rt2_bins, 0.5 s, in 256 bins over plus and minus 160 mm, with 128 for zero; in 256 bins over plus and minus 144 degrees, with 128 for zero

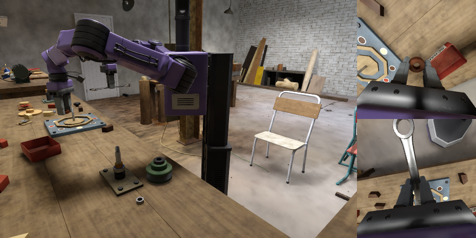R 442 -234 181, 0 0 -100, -57 82 0, 19. L 542 120 138, 0 0 -100, 20 98 -1, 33. Base. Camera 92 1004 379, -2 -95 -30, -100 2 -1

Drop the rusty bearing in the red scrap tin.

0 128 128 128 128 128 128 251 163 193 90 128 128 142 190 128 128 128
